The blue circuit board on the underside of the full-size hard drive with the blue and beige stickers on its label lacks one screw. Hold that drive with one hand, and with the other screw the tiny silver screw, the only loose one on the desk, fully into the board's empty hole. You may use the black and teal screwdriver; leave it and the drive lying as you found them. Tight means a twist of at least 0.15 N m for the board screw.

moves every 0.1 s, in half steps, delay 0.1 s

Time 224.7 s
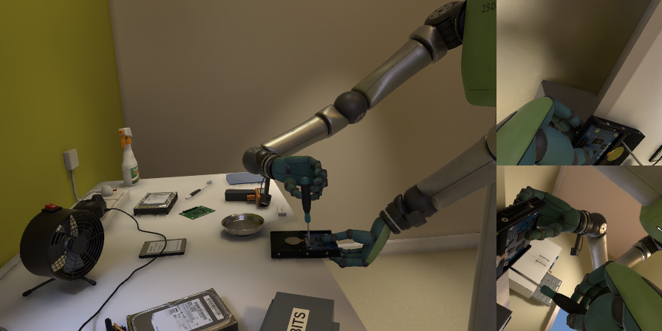C514 R528558420498509400600498498013t514530626i521558624m504558623r488566622l473570609e572521501 L540592425404506529500402518010t516470626i522444624m505446621r488447620l472438609e605510360

hold
R500502500
R502504501500508500500
R504504500500518500500
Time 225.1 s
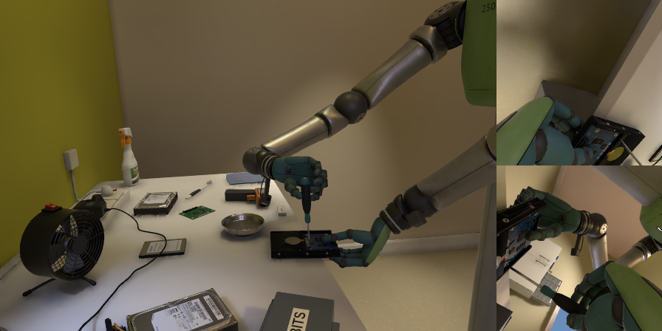C514 R527558420497509400600499497013t514530626i521558624m504558623r488566622l473570609e572521501 L540592425404506529500402518010t516470626i522444624m505446621r488447620l472438609e605510360

R507504503500526500500
R507504503500528500500
R506502502498522499500
hold
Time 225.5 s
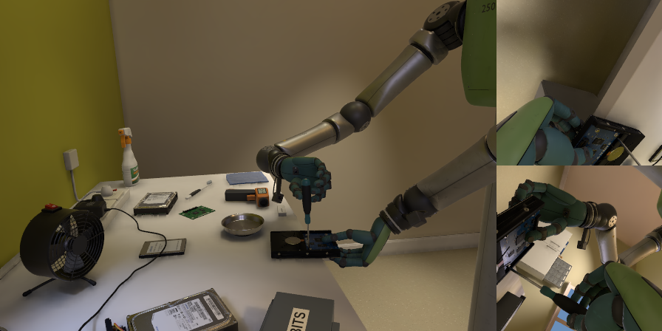C514 R528558421479509403598499479013t514530626i521558624m504558624r488566622l473570609e580529513 L540592425404506529500402518010t516470626i522444624m505446621r488447620l472438609e605510360

hold
hold
R500498500 Li498510496
R500496500
R500494500500498500500 Li499510496
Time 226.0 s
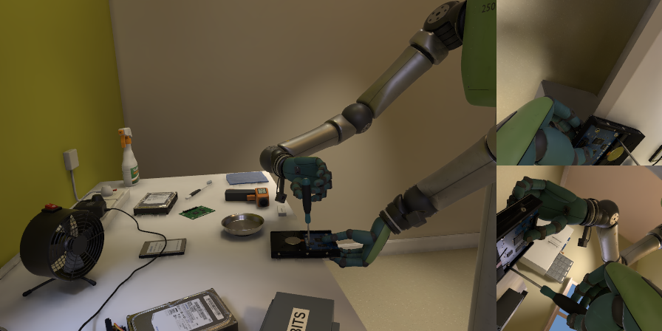C514 R528558421477508403597498477013t514530626i521558624m504558624r488566622l473570609e582531515 L540592425404506529500402518010t516470626i521444624m505446621r488447620l472438609e605510360

R496496498500488500500
R492498499500478500500
R492500499500474500500
R494502498500474500500
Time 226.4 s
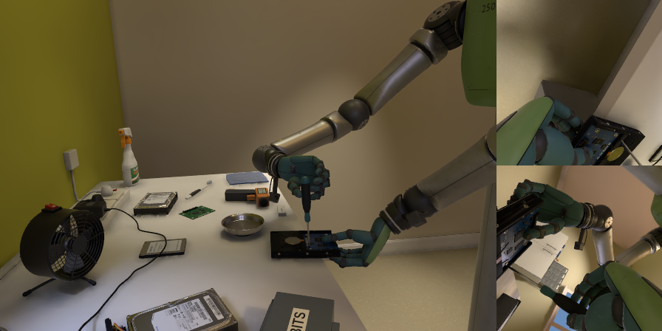C514 R528557421488508401599498488013t514530626i521558624m504558624r488566622l473570609e578528511 L540592425404506529500402518010t516470626i522444624m505446621r488447620l472438609e605510360

R496502498502484501500
hold
hold
R500500500501500498500
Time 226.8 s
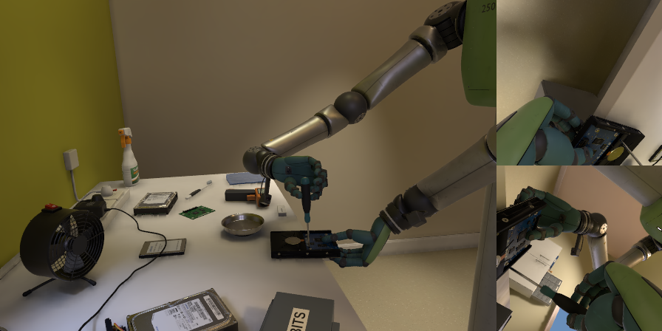C514 R527558420498508400600499497013t514530626i521558624m504558624r488566622l473570609e573521501 L540592425404506529500402519010t516470626i522444624m505446621r488447620l472438609e605510360

hold
hold
R501500498
R502500496 Lt501477493
hold
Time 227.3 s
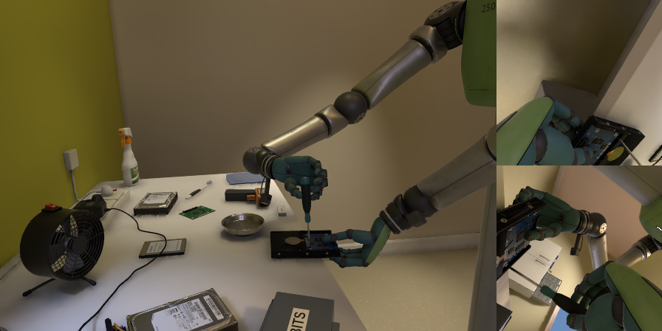C514 R528558420498509400600498498013t514530626i521558624m504558624r488566622l473570609e573521501 L540592425404506529500402518010t516470626i522444624m505446621r488447620l472438609e605510360

hold
R500502500
R500504500
R502504501500506500500
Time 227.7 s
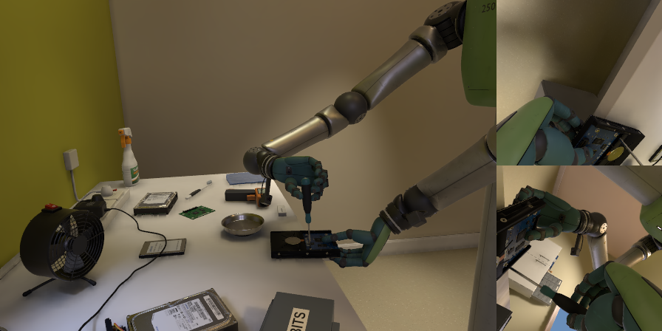C514 R528558420498509400600498497013t514530626i521558624m504558624r488566622l473570609e573521501 L540592425404506529500402518010t516470626i522444624m505446621r488447620l472438609e605510360

R504502502500514500500
R503502503500516500500
R504502502500516500500
hold
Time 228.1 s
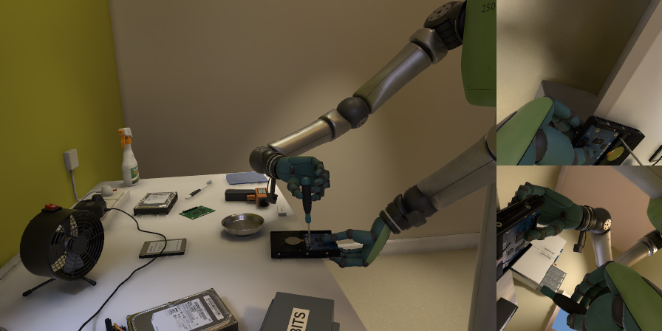C514 R528558420489509401599498488013t514530626i521558624m504558624r488566622l473570609e576526507 L540592425404506529500402518010t516470626i522444624m505446621r488447620l472438609e605510360

hold
Lt500477493
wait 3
R500500500
R500500500500496500500
R499500502500492500500
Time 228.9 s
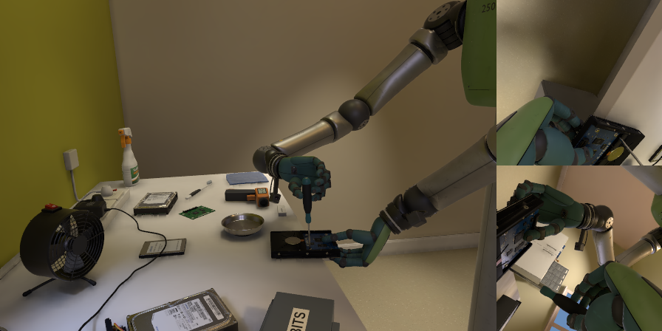C514 R528558420486509401599498486013t514530626i521558624m504558624r488566622l473570609e578528510 L540592425404506529500402518010t516470626i522444624m505446621r488447620l472438609e605510360

R500500500500492500500
R500500500500492500500
R498502499500498500500
R498502499500506500500
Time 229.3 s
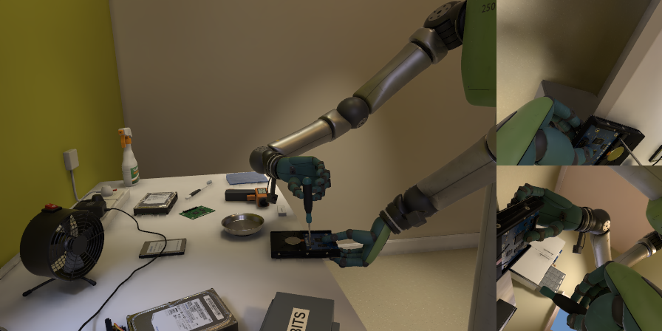C514 R529558420492508401600498492013t514530626i521558624m504558624r488566622l473570609e576525507 L540592425404506529500402519010t516470626i522444624m505446621r488447620l472438609e605510360

R502502501500510500500 Li499509496
R502502501500508500500 Lm500505497
R500500500500504500500
hold
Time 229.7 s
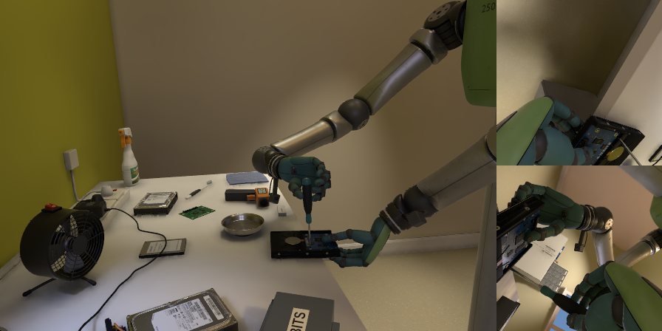C514 R528558420487508401599498486013t514530626i521558624m504558624r488566622l473570609e578527510 L540592425404506529500402519010t516470626i522443624m505446621r488447620l472438609e605510360

hold
R500504500500504500500
R502506501500510500500
R504508502500512500500
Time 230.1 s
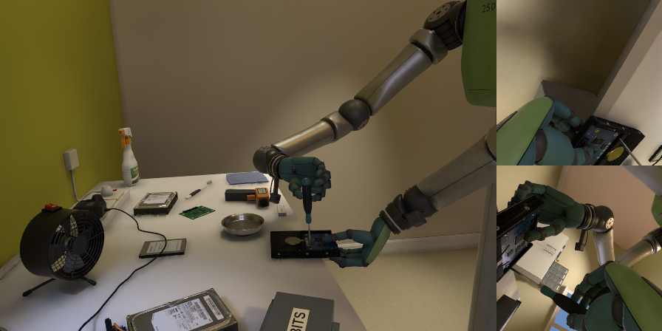C514 R528558420485508401599498485013t514530626i521558624m504558624r488566622l473570609e578528511 L540592425404506529500402518010t516470626i522443624m505446621r488447620l472438609e605510360

R504510502500516500500
R506508500501528498500
R509508499503538499500
R511508500502544501500
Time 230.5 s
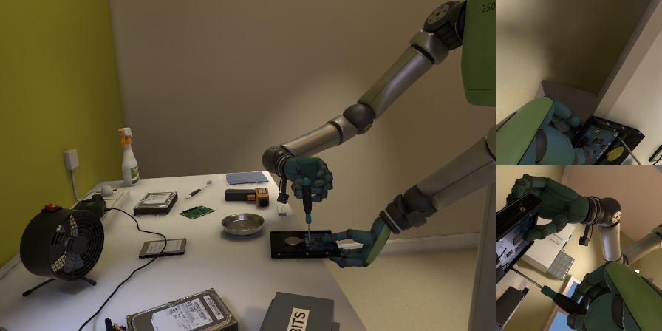C514 R529558420471508405596498471013t513530626i521558624m503558624r488566622l473570609e584533518 L540592425404506529500402518010t516470626i522443624m505446621r488447620l472438609e605510360

R510508498500548500500
R509508499500548500500
R510508498500548500500
R510508496500550500500e565530516
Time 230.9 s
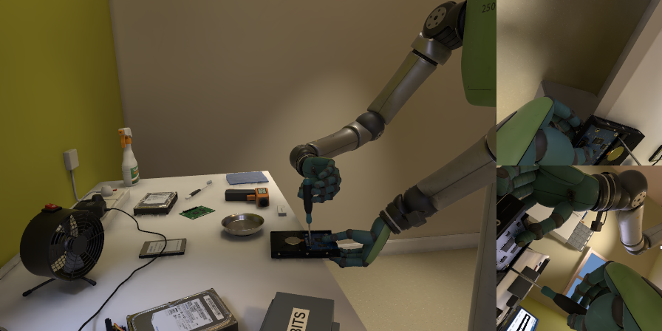C514 R529558420441508419581498441013t513530626i521558624m503558623r488566622l473570609e598540528 L540592425404506529500402519010t516470626i522443624m505446621r488447620l472438609e605510360

R509508493500550500500e555524508
R509508493502548501500e537514509
R509508493502548501500e501494518
R508506492500546500500e457470525
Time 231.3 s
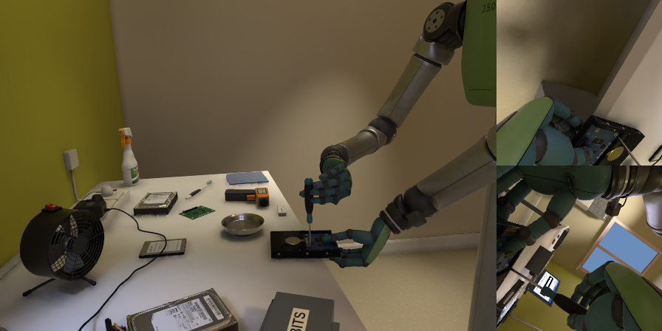C514 R530558420417508445555499416013t513530626i521558624m503558623r488566622l473570609e608545531 L540592425404506529500402519010t516470626i522443624m505446621r488447620l472438609e605510360

R506506496500544500500
R505506498500544500500
R507506494500544500500
R505506493503536499500 Lm500505498
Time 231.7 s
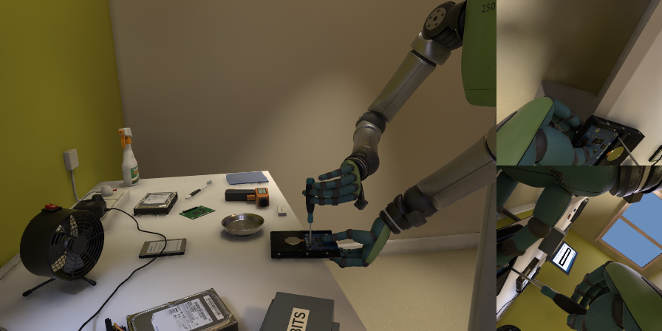C514 R531558420403508476524498403013t513530626i521558624m504558623r488566622l473570609e600540533 L540592425404506529500402519010t516470626i522443624m505446621r488447620l472438609e605510360

R502508494503524499500
R501508498500514500500
hold
hold
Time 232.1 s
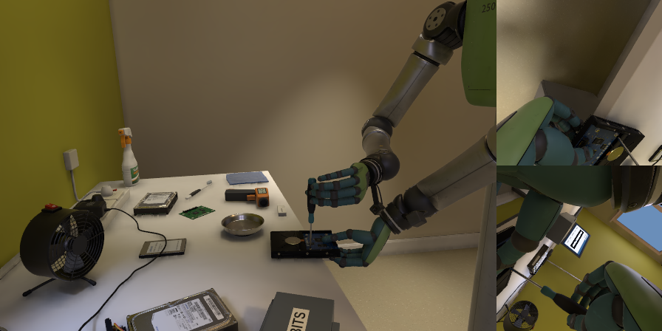C514 R531558419400508494505498400013t513530626i521558624m504558623r488566622l473570609e603544526 L540592425404506529500402519010t516470626i522443624m504446621r488447620l472438609e605510360

R498504504501490498500
R498500506501478498500
R498500506503478499500
R498500504501482498500
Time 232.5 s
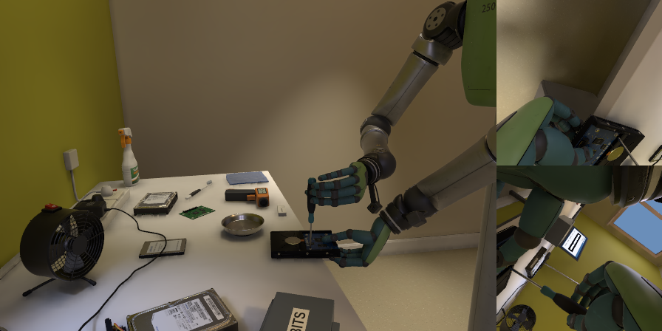C514 R531558420401508487513498401013t514530626i521558624m504558623r488566622l473570609e601542529 L540592425404506529500402519010t516470626i522443624m504446621r488447620l472438609e605510360

R496500505500478500500
R493500506500470500500
R494498504498464499500
R494500504501462498500
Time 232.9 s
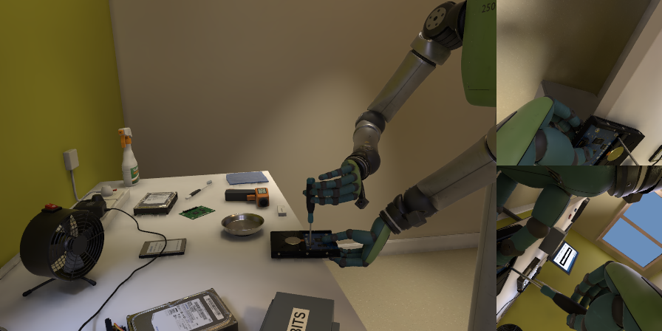C514 R531558420405508469531498405013t514530626i521558624m504558623r488566622l473570609e599539535 L540592425404506529500402519010t516470626i522443624m504446621r488447620l472438609e605510360

R494506508503462499500
R494504508500462500500 Lm500505497
R495502507498462499500
R491500505498462499500
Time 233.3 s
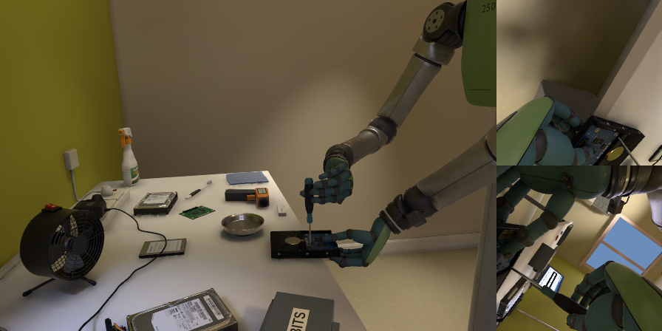C514 R530558421418509444557499418013t514530626i521558624m504558623r488566622l473570609e608545531 L540592425404506529500402519010t516470626i522443624m504446621r488447620l472438609e605510360

R492500503500460500500 Li499509497
R494500504500460500500
R492502503500462500500
R492502503500462500500
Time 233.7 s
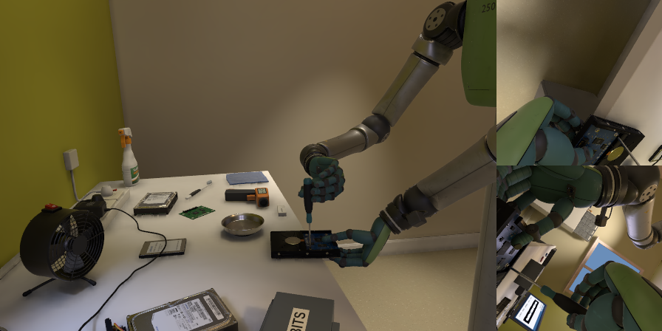C514 R530558421438508422578498438013t514530626i521558624m504558623r488566622l473570609e600542529 L540592425404506529500402519010t516470626i522443624m504446621r488447620l472438609e605510360

R493502501501462498500
R494502500503462499500
R492502499502460501500
R491502501500460500500
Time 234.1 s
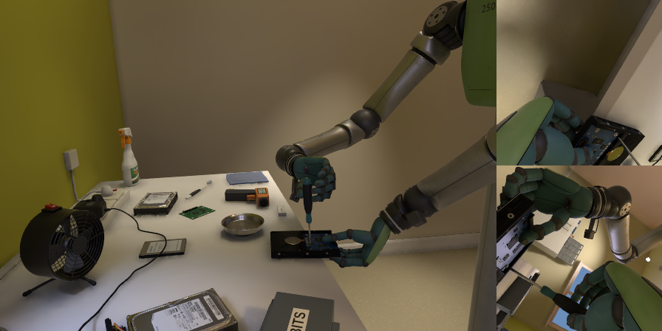C514 R529558421463508408593498463013t514530626i521558624m504558623r488566622l473570609e589536522 L540592425404506529500402519010t516470626i522443624m504446621r488447620l472438609e605510360

R490502498501464498500
R491500496503466499500
R494500498502474501500
R496500498500484500500
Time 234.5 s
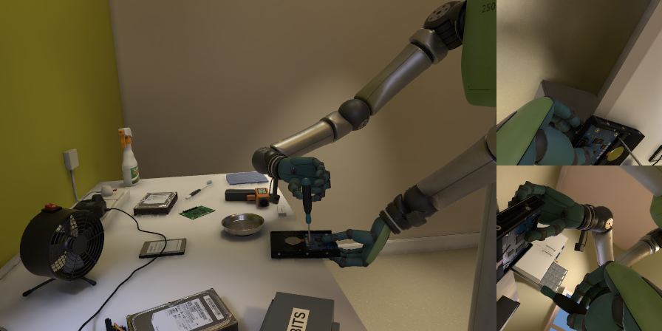C514 R528558420490508401599498490013t514530626i521558624m504558623r488566622l473570609e576526507 L540592425404506529500402519010t516470626i522443624m504446621r488447620l472438609e605510360

R498500499500492500500
hold
hold
R500504500500504500500
